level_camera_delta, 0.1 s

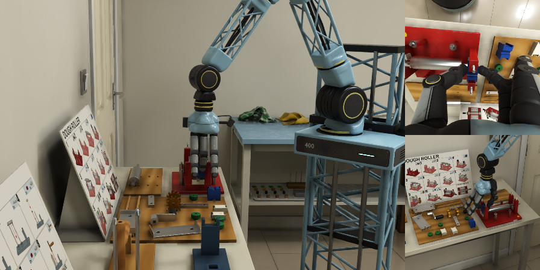R 6 444 1607, -1 100 -2, 8 -2 -100, 20, tips 0 -22 175, 30 103 173, 0 21 177, -30 103 173. Base. Camera 1404, 0 21 98, 100 -2 0

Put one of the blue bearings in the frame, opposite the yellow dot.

R500505500500500500485t500511496i500506496m500483494r500506496 B500500500
